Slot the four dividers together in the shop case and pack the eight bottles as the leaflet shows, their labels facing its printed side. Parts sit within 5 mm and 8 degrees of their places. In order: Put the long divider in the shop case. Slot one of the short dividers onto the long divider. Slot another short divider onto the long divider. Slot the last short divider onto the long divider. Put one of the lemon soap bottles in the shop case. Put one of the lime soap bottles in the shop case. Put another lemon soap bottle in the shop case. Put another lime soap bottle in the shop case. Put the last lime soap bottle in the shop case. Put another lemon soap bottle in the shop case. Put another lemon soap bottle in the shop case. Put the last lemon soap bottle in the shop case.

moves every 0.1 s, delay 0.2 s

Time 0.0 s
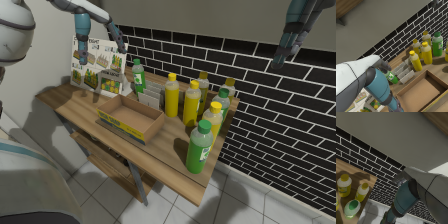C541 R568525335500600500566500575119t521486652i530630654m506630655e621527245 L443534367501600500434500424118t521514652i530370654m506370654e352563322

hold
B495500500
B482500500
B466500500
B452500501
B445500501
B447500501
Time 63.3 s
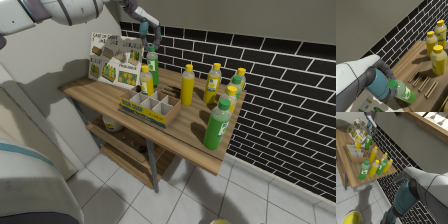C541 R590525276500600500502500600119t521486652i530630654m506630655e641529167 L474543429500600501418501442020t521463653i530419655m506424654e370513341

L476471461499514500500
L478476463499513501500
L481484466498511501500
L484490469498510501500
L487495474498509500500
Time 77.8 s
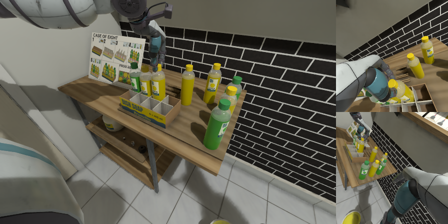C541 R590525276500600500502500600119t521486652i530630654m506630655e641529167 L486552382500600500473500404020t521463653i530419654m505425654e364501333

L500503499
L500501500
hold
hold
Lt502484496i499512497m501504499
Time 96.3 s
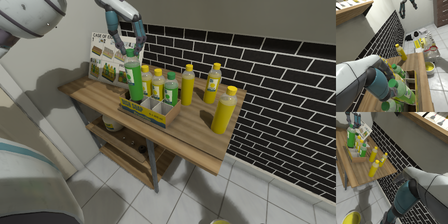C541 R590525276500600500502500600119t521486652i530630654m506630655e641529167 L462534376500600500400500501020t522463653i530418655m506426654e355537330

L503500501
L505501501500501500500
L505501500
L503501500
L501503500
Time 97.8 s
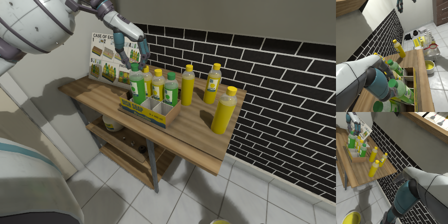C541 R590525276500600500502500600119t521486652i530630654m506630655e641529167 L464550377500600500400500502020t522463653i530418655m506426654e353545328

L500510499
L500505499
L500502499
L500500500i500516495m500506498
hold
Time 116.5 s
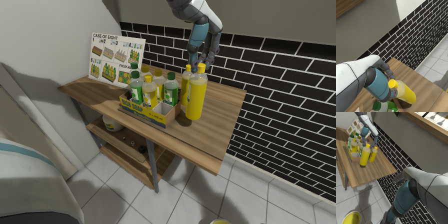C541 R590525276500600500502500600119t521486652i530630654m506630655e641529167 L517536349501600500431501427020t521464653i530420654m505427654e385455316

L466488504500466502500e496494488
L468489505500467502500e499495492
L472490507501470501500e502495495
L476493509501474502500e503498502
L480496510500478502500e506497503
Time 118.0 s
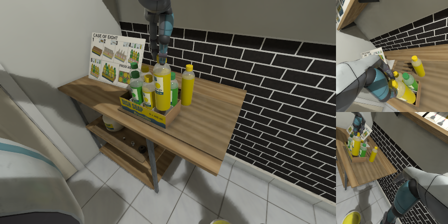C541 R590525276500600500502500600119t521486652i530630654m506630655e641529167 L491533357500600500520500402020t521464653i530420654m505427654e385451311

L499505505500499500500
L499504504
L500504502
L500505500
L500507499
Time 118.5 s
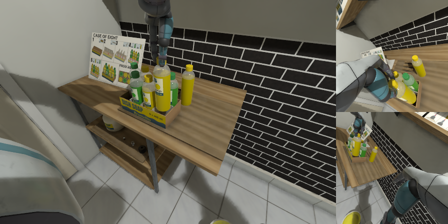C541 R590525276500600500502500600119t521486652i530630654m506630655e641529167 L490536359500600500520500402020t521464653i530420654m506426654e386452313

L500510499
L500513500
L500516500
L500520500
L500523500
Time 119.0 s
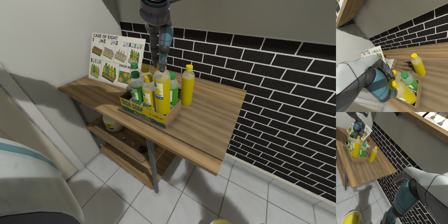C541 R590525276500600500502500600119t521486652i530630654m506630655e641529167 L490542359500600500520500402020t521464653i530420654m506426654e387453315

L500523500
L500520500
L500515499
L500511499
L500506499
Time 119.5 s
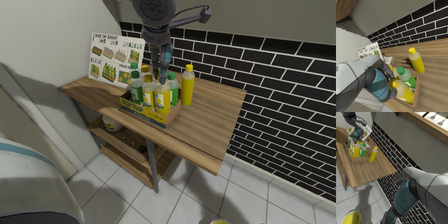C541 R590525276500600500502500600119t521486652i530630654m506630655e641529167 L490553359500600500521500402020t521464653i530420654m506426654e390455320

L500503500
hold
L500500500
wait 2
Lt502484495i499512496m500505498
Lt501494499i500504499m500502499
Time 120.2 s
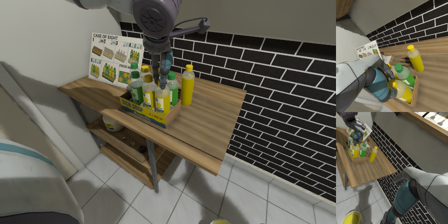C541 R590525276500600500502500600119t521486652i530630654m506630655e641529168 L490556359500600500521500402020t521464653i530420654m506426654e391455321

L500499500t500501500i500499500m500499500
L500498500
L500492500i500499500m500499500
L500486500t500500499i500499500m500499500
L501481501500501500500t500502500i500497500m500497500
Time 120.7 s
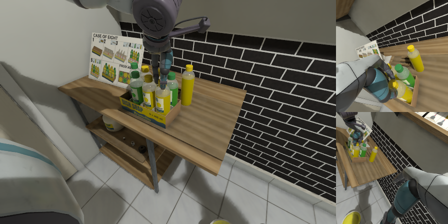C541 R590525276500600500502500600119t521486652i530630654m506630655e641529167 L490555359500600500521500402024t521466653i530418655m506425654e391455320

L503481503500503500500t500507500i500493500m500491500
L508482510500508500500t500509500i500490500m500486500
L513485517500514500500t500509500i500491500m500486500
L520488527500522500500t500505500i500495500
L525492533500528500500i499499500
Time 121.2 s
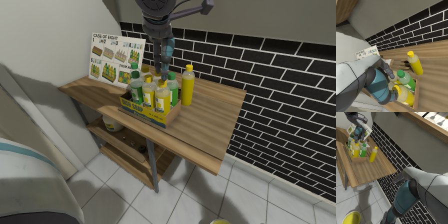C541 R590525276500600500502500600119t521486652i530630654m506630655e641529168 L494545363500600500510500400043t521474653i530408655m505412654e387455319

L529495538500532500500
L531498540500533499500
L531500540500533499500
L529502538500532499500
L526504534500529499500
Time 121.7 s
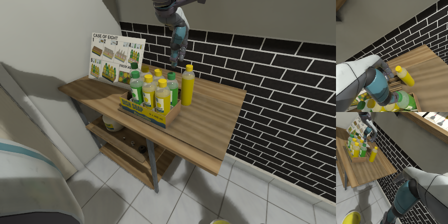C541 R590525276500600500502500600119t521486652i530630654m506630655e641529167 L508543380499600500457499410048t521477653i529407655m506408654e387467329

L523507529500524498500
L518510522500519498500
L513512516500514498500
L507512509500508499500
L503510504
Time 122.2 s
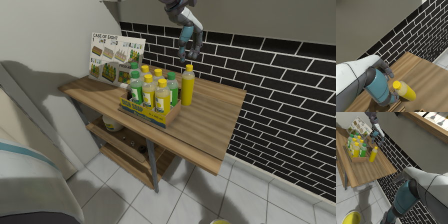C541 R590525276500600500502500600119t521486652i530630654m506630655e641529167 L519546394499600500426499433048t521477653i529407655m506408654e392476339

L501506501501501499500
hold
hold
hold
L500505500t501496500i500503500m500503500
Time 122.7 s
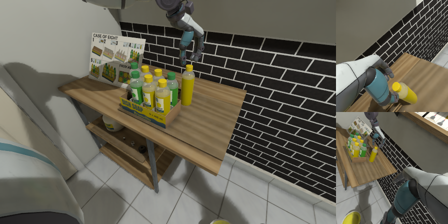C541 R590525276500600500502500600119t521486652i530630654m506630655e641529168 L520549395500600501424501436048t521477653i529407655m506408654e393477340

L500510500i500502500m500501500
L500515500t501489499i500507499m500503499
L500516500t500499500i500502500m500501500
L500513500t500496500i500504500m500502500
L501508500t500504501i500499501m500501501
hold
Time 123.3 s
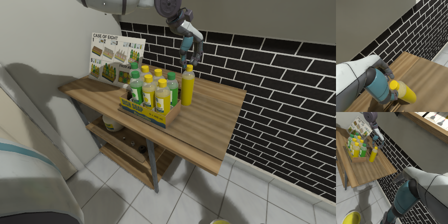C541 R590525276500600500502500600119t521486652i530630654m506630655e641529167 L520555395500600500424500435037t522470653i529412654m506411654e393479342

L500501500
Lt500501500
hold
Lt500498500i501503500m500502500
Lt500495500i501507500m500506500
Lt500495500
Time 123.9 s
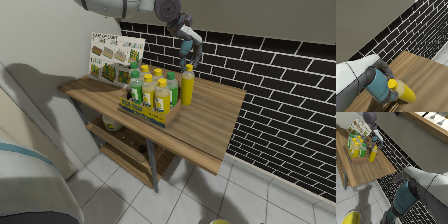C541 R590525276500600500502500600119t521486652i530630654m506630655e641529167 L520556395500600500424501435040t522473653i529412655m506412655e393479342

Lt500495500i500507500m500506500
Lt500496500i500507500m500506500
Lt500496500i500502500m500506500
Lt500501500m500506500
Lm500506500
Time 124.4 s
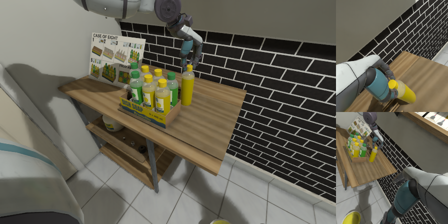C541 R590525276500600500502500600119t521486652i530630654m506630655e641529167 L520556395500600500424501435025t522467654i530420656m506421655e393479342

Lm500506500
Lm500506499
Lt500493499i499506499m500501499
Lt501484497i499511497m500502498
Lt501477494i499514495m501504497
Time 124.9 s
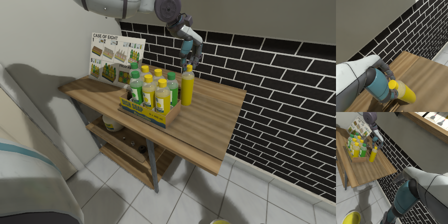C541 R590525276500600500502500600119t521486652i530630654m506630655e641529167 L520556395500600500424501435023t522468654i530421655m505428655e393479342

Lt501482495i500512496
L500499500
L500492500t501484496
L499484500500499500500
L494471500500495500500t502483495i499513496
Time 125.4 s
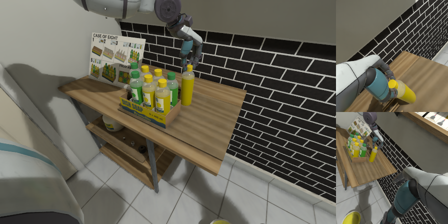C541 R590525276500600500502500600119t521486652i530630654m506630655e641529167 L520556395500600500424500435021t521465653i530421655m506427654e393479342

L488460501500490500500t502480494i499515495m500506497
L480450502500483500500t502478494i499516495m500507497
L473445504500477500500t502477493i499517494
L468443504500472500500
L467444504500471501500
